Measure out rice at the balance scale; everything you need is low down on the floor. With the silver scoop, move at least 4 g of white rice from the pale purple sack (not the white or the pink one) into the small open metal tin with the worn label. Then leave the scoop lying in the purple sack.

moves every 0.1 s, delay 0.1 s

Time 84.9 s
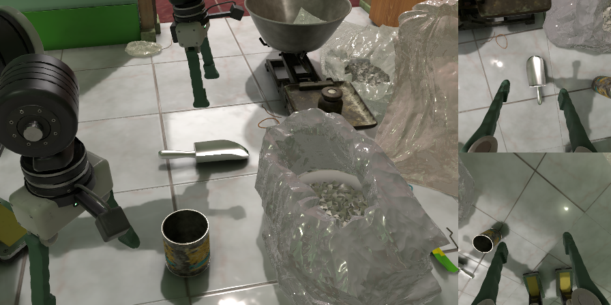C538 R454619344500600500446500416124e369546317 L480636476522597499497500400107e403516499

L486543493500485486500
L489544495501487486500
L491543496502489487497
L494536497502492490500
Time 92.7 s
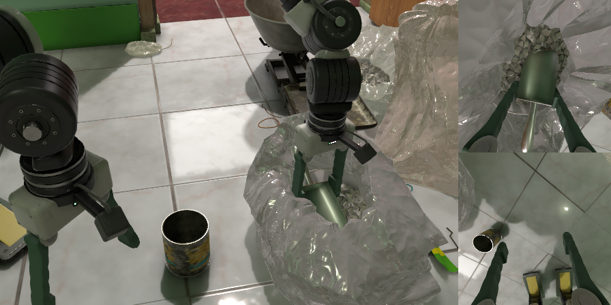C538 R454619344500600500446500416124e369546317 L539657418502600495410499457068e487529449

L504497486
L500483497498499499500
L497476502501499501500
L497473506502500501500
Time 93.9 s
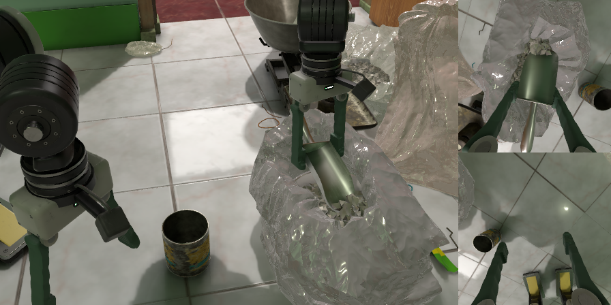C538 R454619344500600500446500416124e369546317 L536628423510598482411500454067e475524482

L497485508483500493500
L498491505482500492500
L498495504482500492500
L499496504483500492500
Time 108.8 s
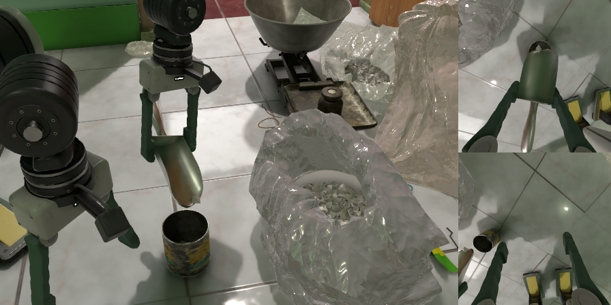C538 R454619344500600500446500416124e369546317 L469627419496599485417488446067e480509497

L507498505494509483500e470497524
L510496506494507483500e471496521
L512495506494507483500e470498519
L514494506493507482500e470500516
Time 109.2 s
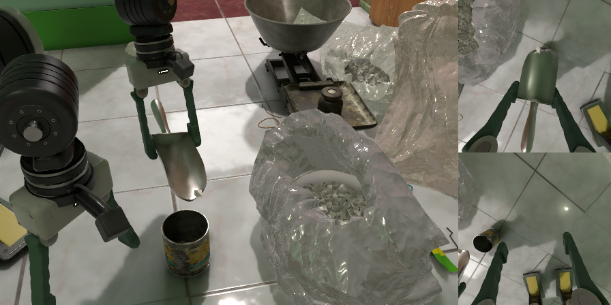C538 R454619344500600500446500416124e369546317 L472626421516596478410505457067e468507505

L530490509492505481500e481494514
L550484512491503481500
L562485513492500487500
L565490512495498494500
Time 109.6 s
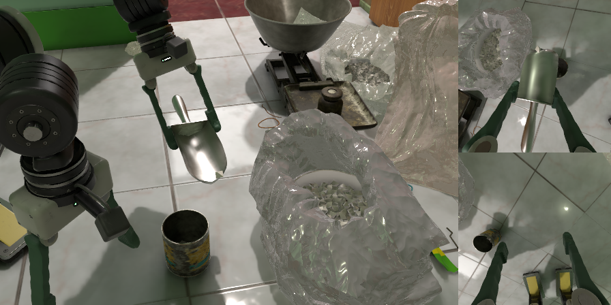C538 R454619344500600500446500416124e369546317 L491620427539585466411526462067e466502510

L565495511498497500500
L563496510499496504500
L555498506500496509500
L544500503502497514500
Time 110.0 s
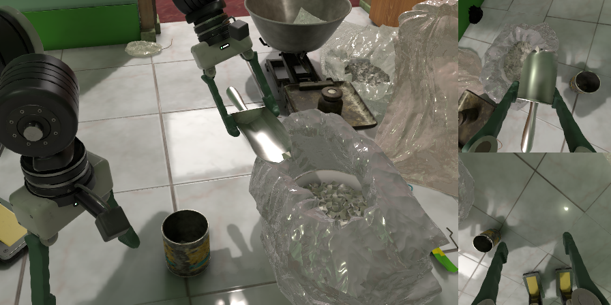C538 R454619344500600500446500416124e369546317 L514619431539585466413523457067e477495509

L538501501503497517500
L532506498507497517500
L525516493512497515500
L519524488516498514500e525534448
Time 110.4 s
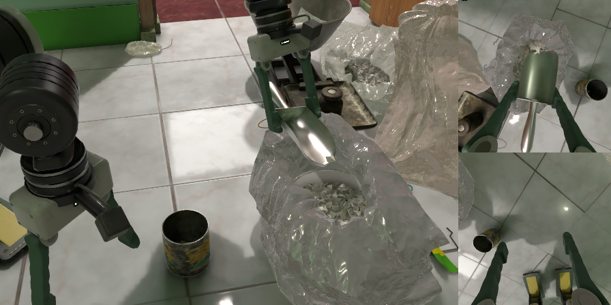C538 R454619344500600500446500416124e369546317 L530621431520594472412505454067e487499500

L514531483517499511500e524538437
L511536479516500508500e519537432
L508537478508500503500
L508534478500500499500
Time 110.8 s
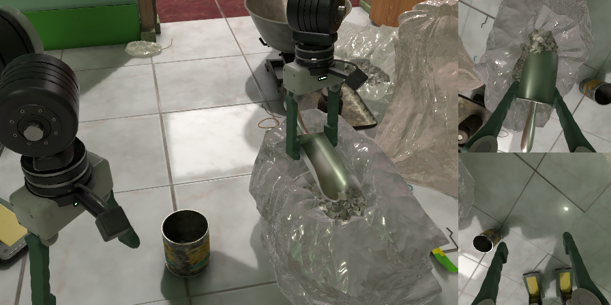C538 R454619344500600500446500416124e369546317 L536635424504600492412500453067e495514475

L508532480494500496500
L507530481491500495500
L506528484488501494500
L505526486486501493500
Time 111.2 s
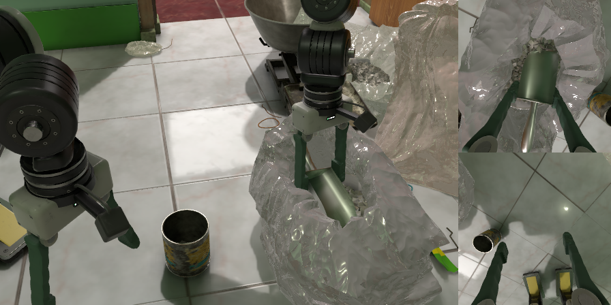C538 R454619344500600500446500416124e369546317 L540648416509598484412500452067e492521466

L504523489487500492500
L503520490488500493500
L502515493491500495500
L501510496494500496500
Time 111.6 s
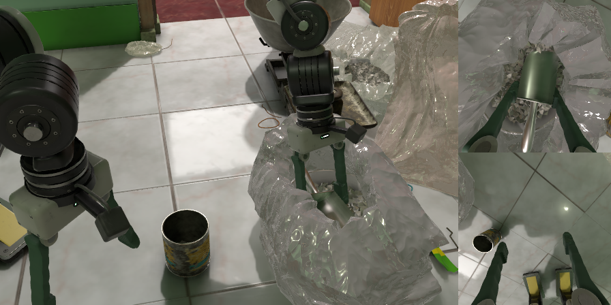C538 R454619344500600500446500416124e369546317 L542657412518592466412500453067e487526462

hold
hold
hold
hold
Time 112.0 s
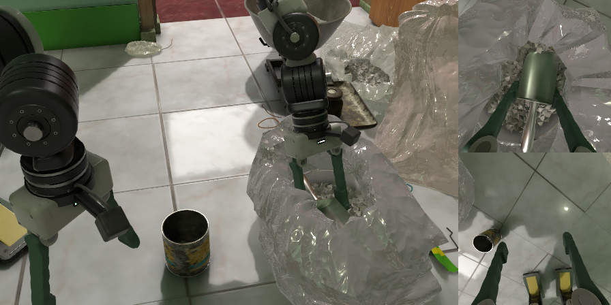C538 R454619344500600500446500416124e369546317 L542659412520591463412500453067e486527461

hold
hold
hold
hold
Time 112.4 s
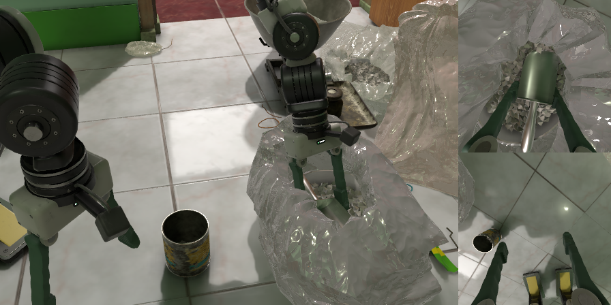C538 R454619344500600500446500416124e369546317 L542659412520591463412500453067e486527461

hold
hold
hold
L500501499
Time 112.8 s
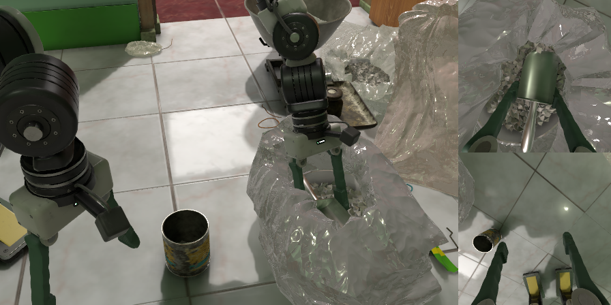C538 R454619344500600500446500416124e369546317 L542659412520591464412500453067e486527461

hold
hold
hold
hold
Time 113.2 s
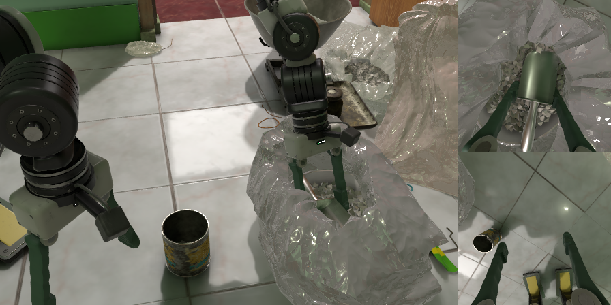C538 R454619344500600500446500416124e369546317 L542659412520591464412500453067e486527461

hold
hold
hold
hold
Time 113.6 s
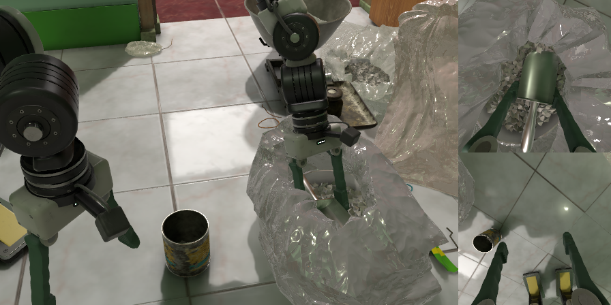C538 R454619344500600500446500416124e369546317 L542659412520591464412500453067e486527461

hold
hold
hold
hold
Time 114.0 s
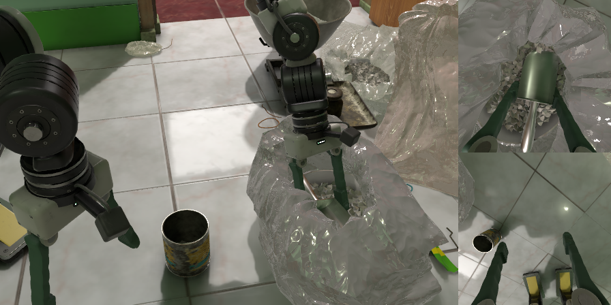C538 R454619344500600500446500416124e369546317 L542659412520591463412500453067e486527461

hold
hold
hold
hold
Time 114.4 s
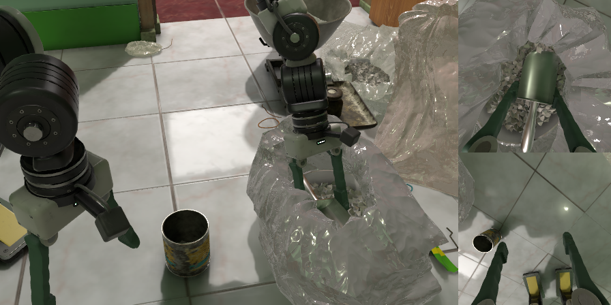C538 R454619344500600500446500416124e369546317 L542659412520591463412500453067e486527461

hold
hold
hold
hold
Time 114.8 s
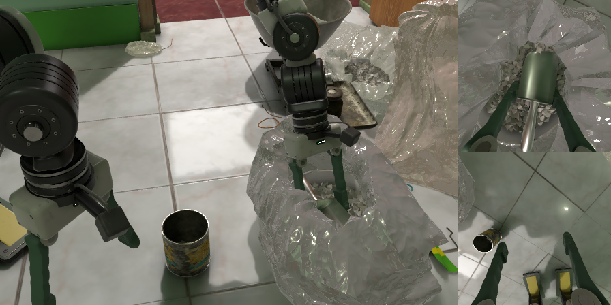C538 R454619344500600500446500416124e369546317 L542659412520591463412500453067e486527461

hold
hold
hold
hold
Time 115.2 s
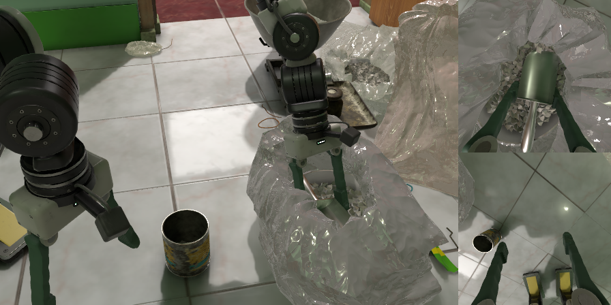C538 R454619344500600500446500416124e369546317 L542659412520591463412500453067e486527461

hold
hold
hold
hold
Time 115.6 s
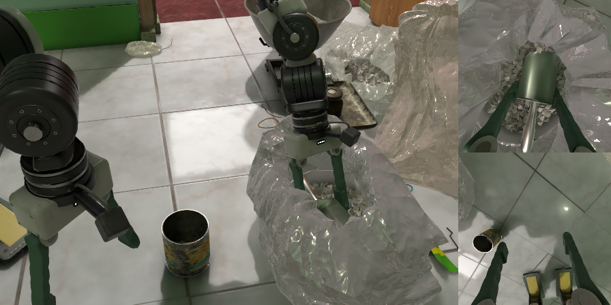C538 R454619344500600500446500416124e369546317 L542659412520591463412500453067e486527461

hold
hold
hold
hold
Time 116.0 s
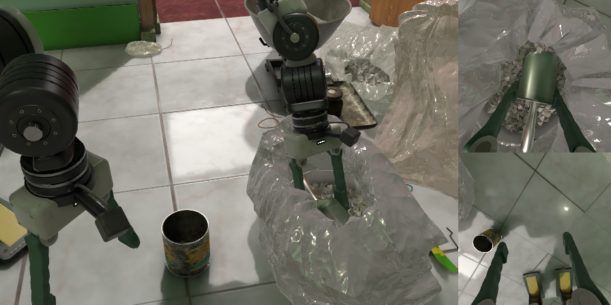C538 R454619344500600500446500416124e369546317 L542659412520591463412500453067e486527461

hold
L500501500499500500525
hold
hold
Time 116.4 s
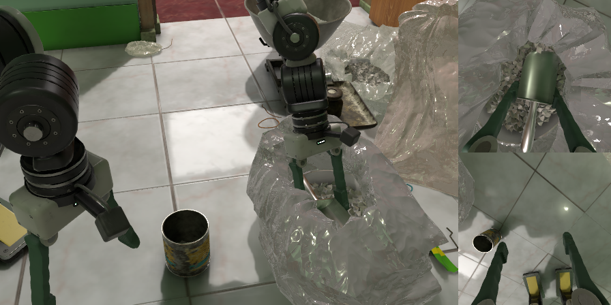C538 R454619344500600500446500416124e369546317 L542659412520591463412500453067e486527461

hold
hold
hold
hold
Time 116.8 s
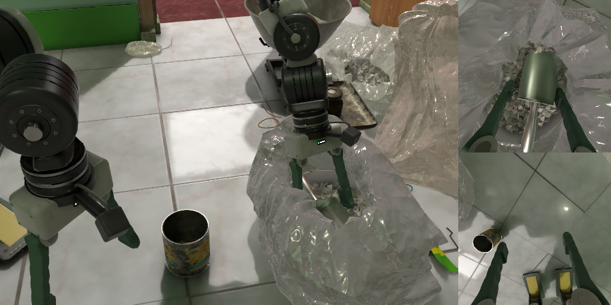C538 R454619344500600500446500416124e369546317 L543659412520591463412500453092e486527461

L498495500
L498486500
L499475500
L501466500
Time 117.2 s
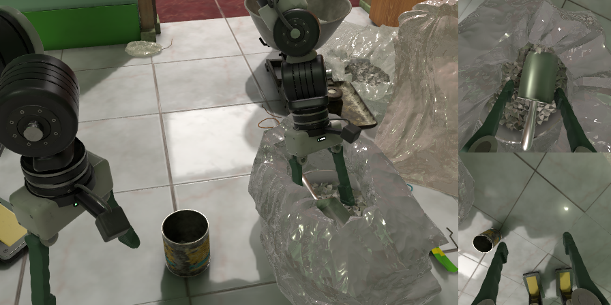C538 R454619344500600500446500416124e369546317 L542655412520591463412500453092e486525468

L501456500e507475539
L500447499500500500504
L500443499
L501442499499500500522
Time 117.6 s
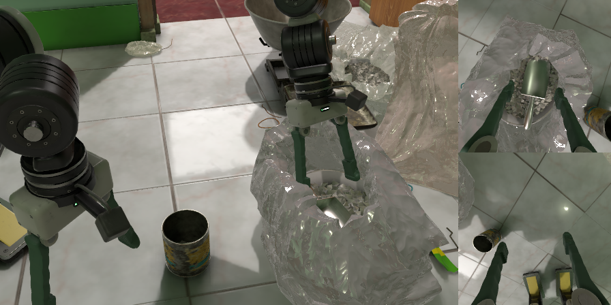C538 R454619344500600500446500416124e369546317 L542635412521591464412501452096e488513485

L501443500
L501443500499501501520
L500451500
L501463500e509476511
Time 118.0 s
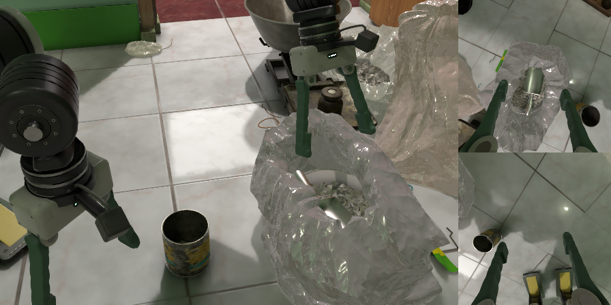C538 R454619344500600500446500416124e369546317 L542611412521591463412501452124e491500496

L500480500500500501500
L501492500
hold
hold
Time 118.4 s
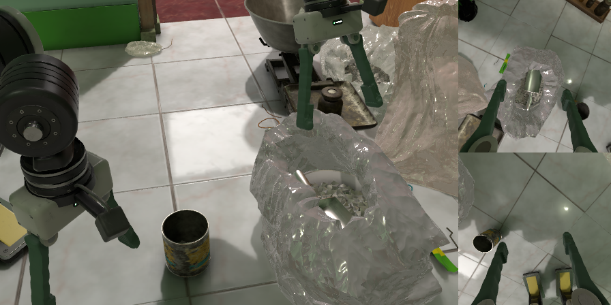C538 R454619344500600500446500416124e369546317 L542603412520591463412500452124e492496497

hold
hold
hold
hold
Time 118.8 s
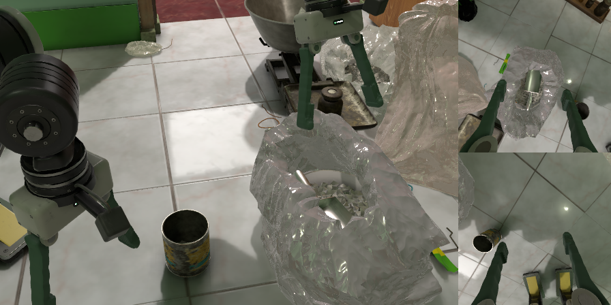C538 R454619344500600500446500416124e369546317 L542603412520591463412500452124e492496497

hold
hold
hold
hold
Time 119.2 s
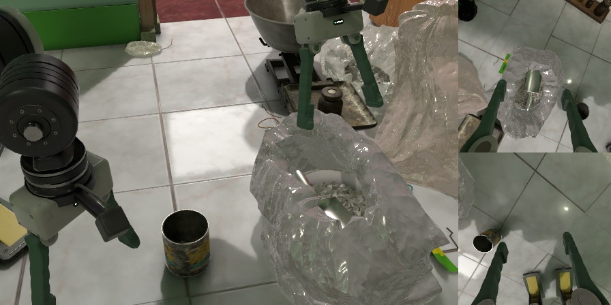C538 R454619344500600500446500416124e369546317 L542603412520591463412500452124e492496497

hold
hold
hold
hold
